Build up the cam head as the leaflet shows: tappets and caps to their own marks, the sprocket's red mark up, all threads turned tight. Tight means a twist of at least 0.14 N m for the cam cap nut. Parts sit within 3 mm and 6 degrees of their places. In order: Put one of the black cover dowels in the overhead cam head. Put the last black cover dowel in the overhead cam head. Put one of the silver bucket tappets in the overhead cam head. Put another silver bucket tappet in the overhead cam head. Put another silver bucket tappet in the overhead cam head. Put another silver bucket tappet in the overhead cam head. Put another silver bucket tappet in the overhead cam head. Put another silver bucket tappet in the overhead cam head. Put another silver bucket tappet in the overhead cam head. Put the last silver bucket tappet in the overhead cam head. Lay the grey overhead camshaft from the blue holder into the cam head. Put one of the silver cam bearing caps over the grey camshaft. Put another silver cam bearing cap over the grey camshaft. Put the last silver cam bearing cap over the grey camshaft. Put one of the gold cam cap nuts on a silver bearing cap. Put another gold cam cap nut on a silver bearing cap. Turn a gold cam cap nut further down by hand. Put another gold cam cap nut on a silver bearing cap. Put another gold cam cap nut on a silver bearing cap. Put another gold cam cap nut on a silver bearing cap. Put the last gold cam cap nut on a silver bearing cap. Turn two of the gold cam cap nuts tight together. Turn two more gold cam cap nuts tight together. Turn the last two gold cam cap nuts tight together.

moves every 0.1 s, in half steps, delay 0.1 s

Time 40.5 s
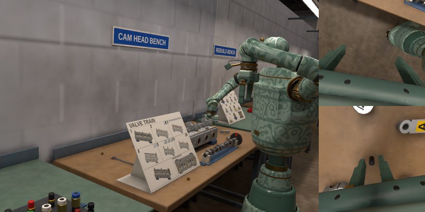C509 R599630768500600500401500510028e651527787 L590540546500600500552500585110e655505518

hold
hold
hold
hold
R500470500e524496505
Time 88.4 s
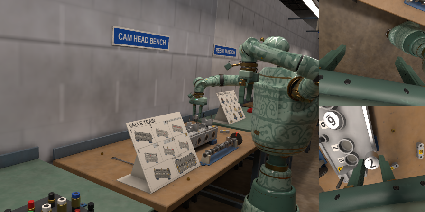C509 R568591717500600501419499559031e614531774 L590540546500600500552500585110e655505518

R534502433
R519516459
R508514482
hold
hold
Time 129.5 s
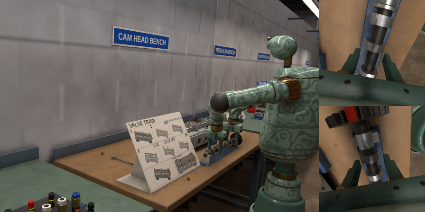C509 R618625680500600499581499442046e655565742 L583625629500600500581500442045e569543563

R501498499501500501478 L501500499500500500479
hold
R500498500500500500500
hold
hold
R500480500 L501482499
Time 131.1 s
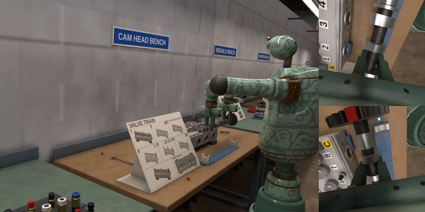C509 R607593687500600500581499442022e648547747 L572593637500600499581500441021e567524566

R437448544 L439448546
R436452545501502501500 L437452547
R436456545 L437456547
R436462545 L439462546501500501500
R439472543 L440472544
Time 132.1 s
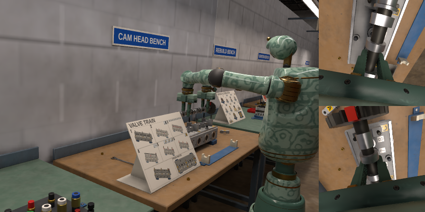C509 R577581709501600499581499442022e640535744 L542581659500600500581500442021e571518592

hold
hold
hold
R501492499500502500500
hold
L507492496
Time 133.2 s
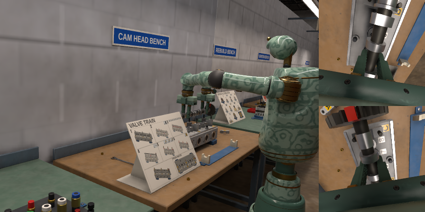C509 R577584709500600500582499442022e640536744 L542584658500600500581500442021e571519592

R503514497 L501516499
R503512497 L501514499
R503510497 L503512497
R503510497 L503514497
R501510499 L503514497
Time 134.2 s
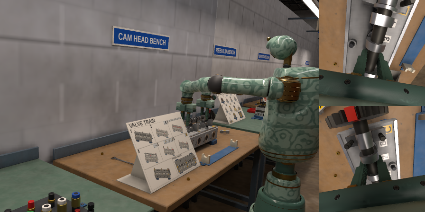C509 R577594709500600500581499442022e641542743 L542595659500600500581500442021e570526592

R503506497 L501510499
R503504497 L504508499
R503502497 L503504497
R501502499 L503502497
L504500499
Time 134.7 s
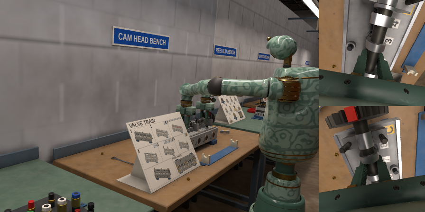C509 R577598709500600500581500441022e641544743 L542599659500600501581500441021e571528593

hold
hold
R501492499 L501494499500500500500
hold
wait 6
R501498499500500500514 L501498499500500500514
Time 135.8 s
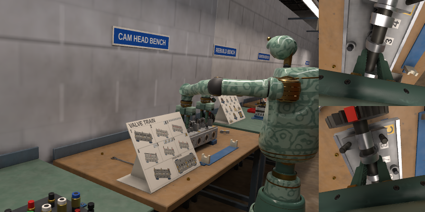C509 R577598709500600500581500441022e641544743 L542599659500600501581500441021e571529593

hold
hold
hold
R503496500 L503494500
R503476500 L504472499
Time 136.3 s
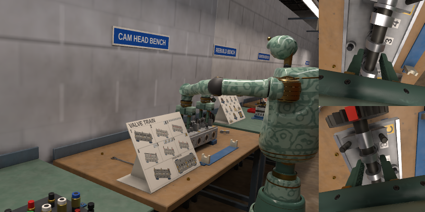C509 R577598709500600500581500441036e641544742 L542599659500600501581500441035e571529593

R504450502 L505446493
R507424507 L505420479
R515410519500498500500 L504404461
R534422542500494500500 L506410432
R552450566500490500517 L509426410
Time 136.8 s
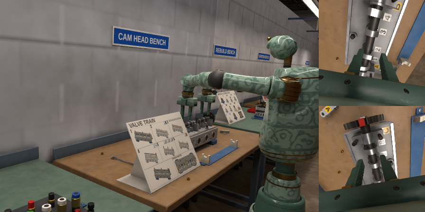C509 R579583711500600500581500442036e642536745 L542582654500600501581501441035e569518586

R563482583500484500500 L509440394
R567510591500478500540 L509454386
R570528591500474497500 L511464382
R567536588501472499513 L509470380
R566544586500472500500 L508474379
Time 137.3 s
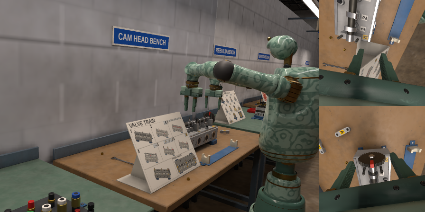C509 R595579733500600500590500457077e664532757 L544567626499600501581501441035e570508557

R564550585500474500500 L509478377
R562556582501474499500 L511480379
R559560579501474499500 L509480380
R559564576500474500500 L509482389
R559568576501474501500 L508484403
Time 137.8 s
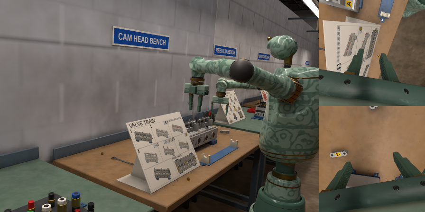C509 R613594756500600499598499482091e685533760 L546560593499600501581501441035e581506528

R556570576501474501500 L507488425
R552570572500478500500 L504492448
R547566563501486499500 L501496475499500499500
R539562551503492500500 L500500492
R525552534501496501500
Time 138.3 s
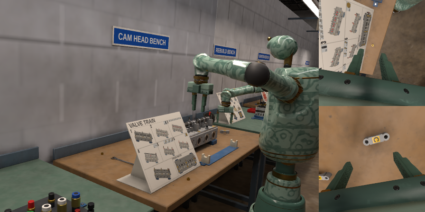C509 R628614776501600499600500503091e694536760 L547557575500600501581501441035e590508516

R513538518
R505520506
hold
hold
hold
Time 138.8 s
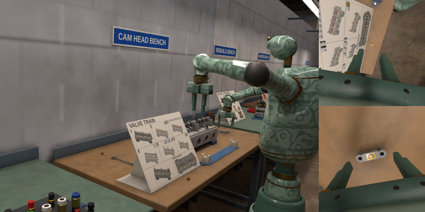C509 R632623781500600500600500505091e694538759 L547557575500600500581500441035e590508516

hold
hold
R499498499 L499500501
hold
hold
L499498499
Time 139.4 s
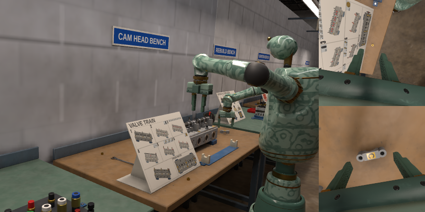C509 R632622781500600500600500505091e694538759 L547558575500600500581500441035e590508517

hold
hold
R500506500
R500516503
R498524504
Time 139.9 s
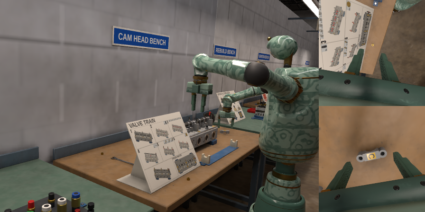C509 R631624781500600500600500505091e694538759 L546557575500600500581500441035e590508517

R500528503
R500526500
R501522499
R501516499
hold
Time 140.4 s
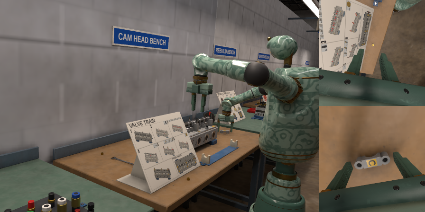C509 R631631781500600500600500505091e691541759 L546557575500600500581500441035e590508517

hold
R500498500500500500460
R501498501500500500460
R500500500500500500460
R500500500500500500490
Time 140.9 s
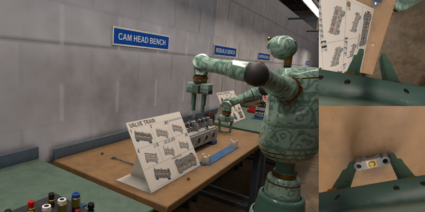C509 R631631781500600500600500505073e691542759 L546557575500600500581500441035e590508517

R501500499500500500490
R501500499500500500490
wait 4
R500470500
R496440496500498500500
R483416478500490500500
R469404458500476500500
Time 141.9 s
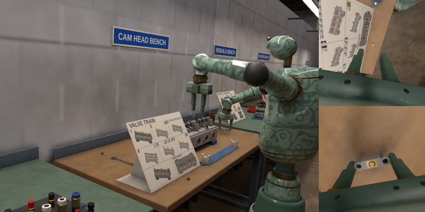C509 R631625781500600500600500506073e693539759 L546557575500600500581500441035e590508517

R459410440499448499500
R450422431499420499500
R449434430499406499500e467486503
R448442428500402500500e459484503
R448446428500400500500
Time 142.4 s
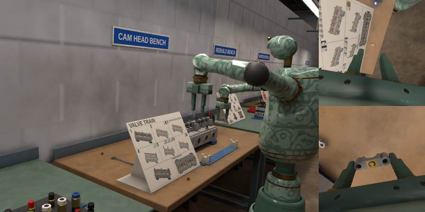C509 R619602765500600500581500559073e690534760 L546557575500600500581500441035e590508517

R448450428499400499500
R448450428497400500500
R448450428499400501500
R448452428500402500500
R446452427500402500500
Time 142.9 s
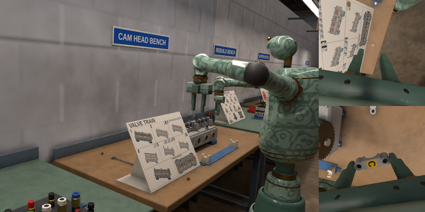C509 R605588746500600500498500600073e676530760 L546557575500600500581500441035e590508517

R445452423499404499500
R442454420499410499500
R444470424499434501500
R452490433499460501500
R472516458500482500500
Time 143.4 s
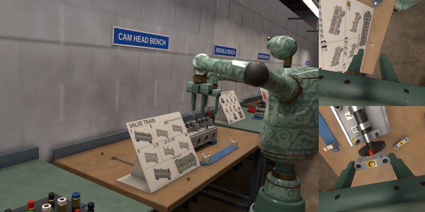C509 R589576725501600500424501565073e655523753 L546557575500600500581500441035e590508517

R489534483
R497526497
hold
hold
hold
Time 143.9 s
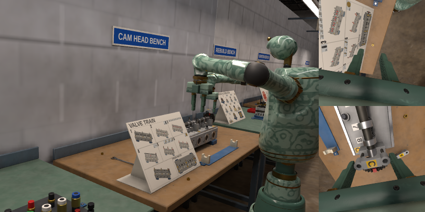C509 R585581719501600500419501559073e649525750 L546557575500600500581500441035e590508517

hold
hold
R503498500
R504498502
hold
hold
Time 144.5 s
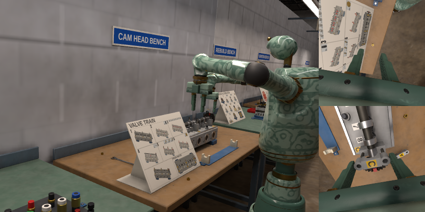C509 R585581719501600500419501559073e650525751 L546557575500600500581500441035e590508517

R500500500
hold
R500500500
R500504500
R500506500
R500506500500500503500
R501510499
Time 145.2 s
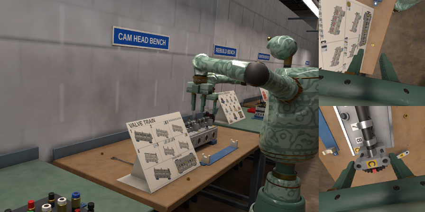C509 R585582719501600500419500559073e649526751 L546557575500600500581500441035e590508517

R503516500500500500500
R501520501
R500522500
R501520499
R501520499
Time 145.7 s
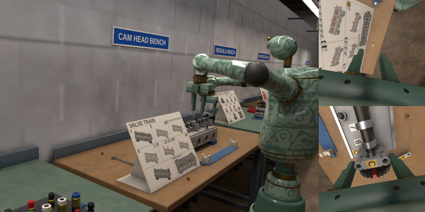C509 R585588719500600500419500559073e650528751 L546557575500600500581500441035e590508517

R500518500
R500516500
R501510499
hold
hold
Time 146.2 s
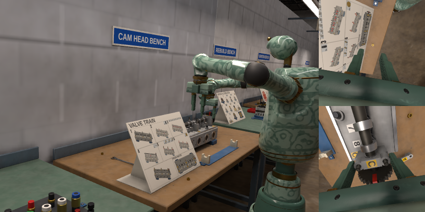C509 R585592719500600500419500559073e650531750 L546557575500600500581500441035e590508517

R501500501
R501500501500500500513
hold
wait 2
R501494499
R501472499
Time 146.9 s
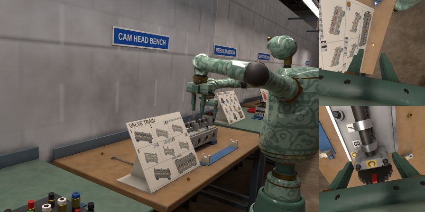C509 R585592719500600500419500559086e650531751 L546557575500600500581500441035e590508517

R500448500
R500442500
R500450500
R501470499
hold
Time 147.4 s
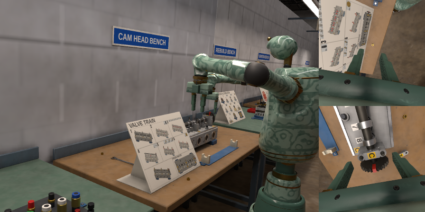C509 R585580719500600500419500559086e650525751 L546557575500600500581500441035e590508517

hold
hold
R501500501 B500499503
B501497514
B503494528
B504490540
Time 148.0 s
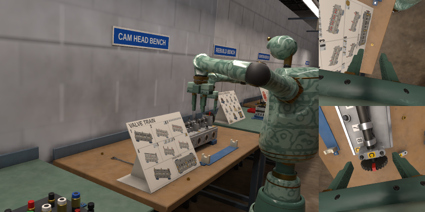C509 R583579718500600500418500557086e648524751 L547557573500600500582500443035e592508516

B505487552
B506485562
B506484567
B506483570
B507483571
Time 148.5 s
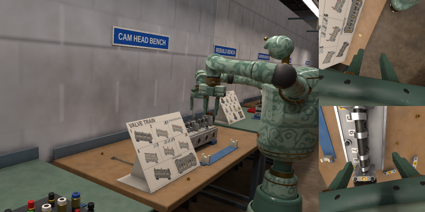C509 R564579704500600500408500539086e621524749 L559557555500600500592500461035e615508508

B507484568
B506486560
B505488550
B503491539
B502494526
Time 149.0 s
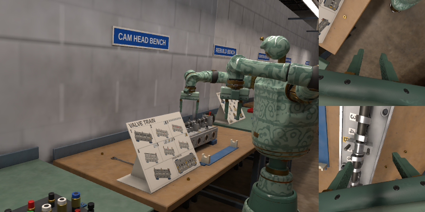C509 R547579683500600500401500516086e591524740 L578557536500600500599500484035e643508504

B501497512
hold
hold
hold
R501486512
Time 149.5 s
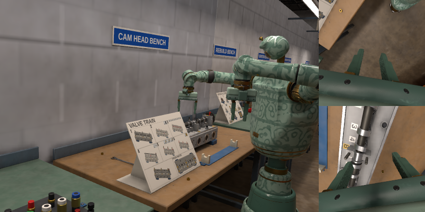C509 R544579678500600500401500511086e585524738 L582557534500600500599500489035e649508504

R500474529
R499488556
R499510582500502500500
R497524601500504500500
R499530609500506500503
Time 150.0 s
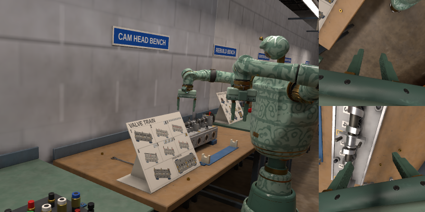C509 R544578693500600500401500512086e591523745 L582557534500600500599500489035e649508504

R505534610500508500500
R513538608502508500500
R522542604502508500500
R532544601500508500500
R545546596500508500500
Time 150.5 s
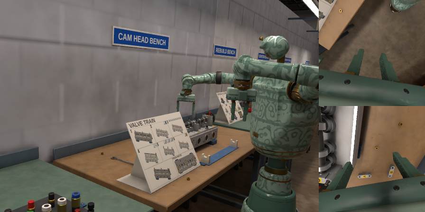C509 R547589723500600500402500519089e606527760 L582557534500600500599500489035e649508504

R554548590500508500500
R560550583500508500500
R566552579500508500500
R567556575502506501500
R565562569502506500500
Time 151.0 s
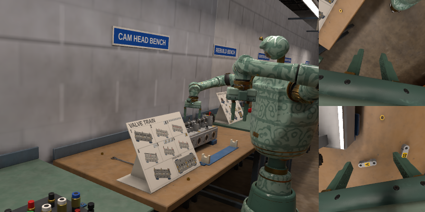C509 R564603746500600500404500526089e627529771 L582557534500600500599500489035e649508504

R552564556500504500500
R539564542500502500500
R522556526500502500500
R510544508
R502524501
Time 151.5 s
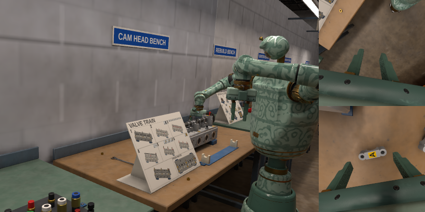C509 R574620758500600500404500529089e636529773 L582557534500600500599500489035e649508504

hold
hold
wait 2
R500500498
hold
R500500498
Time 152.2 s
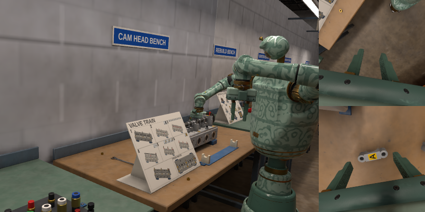C509 R575622758500600500404500529089e635530773 L582557534500600500599500489035e649508504

hold
R500498500
hold
R500504500
R499514502
R499524502
R500528500
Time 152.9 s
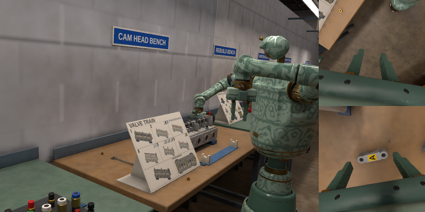C509 R574624758500600500404500529089e634530773 L582557534500600500599500489035e649508504

R500528500
R500524500
R502516500
hold
hold
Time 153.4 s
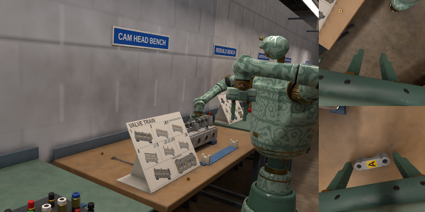C509 R574631758500600500404500529089e630532772 L582557534500600500599500489035e649508504

R500500500500502500460
R500500500500502500460
R502500500500500500460
R502500500500498500490
R500500500500500500490
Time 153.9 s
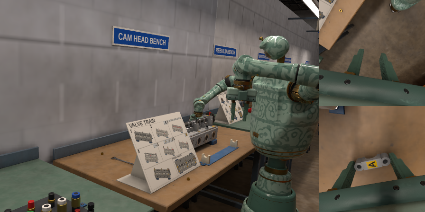C509 R574631758500600500405500530073e630532772 L582557534500600500599500489035e649508504

R500500500500500500490
hold
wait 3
R500472502
R500442500
R495416489500502500500
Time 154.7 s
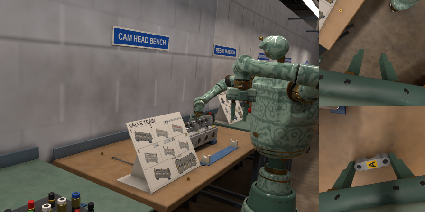C509 R574629758500600500404500529073e631532772 L582558534500600500599500489035e649508504

R492400475500506500500
R483398455500518500500
R472408435500536498500
R466422417500558498500
R464432408500576500500
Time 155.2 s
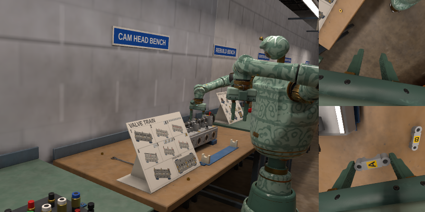C509 R570604749500600500410500544073e635528773 L582557534500600500599500489035e649508504

R464444408500588500500e436498482
R465454410498594500500
R465458410500596500500
R464464408500596500500
R462466406500594500500
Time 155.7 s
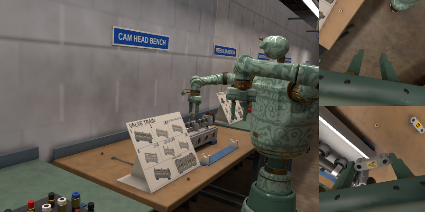C509 R560589724500600500472500596073e618528767 L582557534500600500599500489035e649508504

R464470406498594500500
R464474406500596502500
R464476408500596500500
R464478406498596500500
R463482404500594502500
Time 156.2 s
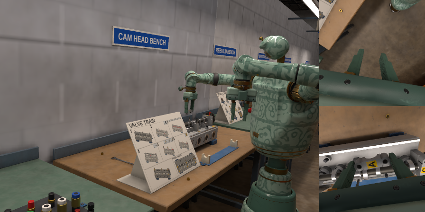C509 R549581698501600500560499580073e597529752 L582557534500600500599500489035e649508504

R461486402500596502500
R461490402500596502500
R461492402499596502500
R461494402499594502500
R460498396500586500500
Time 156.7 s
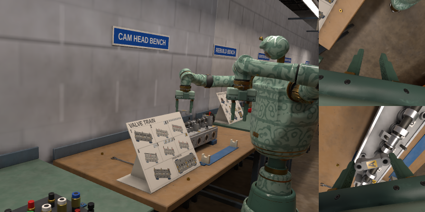C509 R538577670501600501600499500073e581532728 L582557534500600500599500489035e649508504

R459500393500574502500
R460502398499554502500
R466506414499534502500e491484401
R476516440499516502500
R484522467499504504500
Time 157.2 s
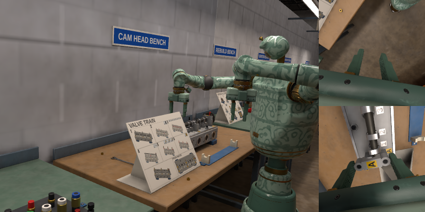C509 R528578643502600501582499443073e574532697 L582558533500600500599500489035e649508504

R493516487
R498504499
R499498502500500500500
hold
hold
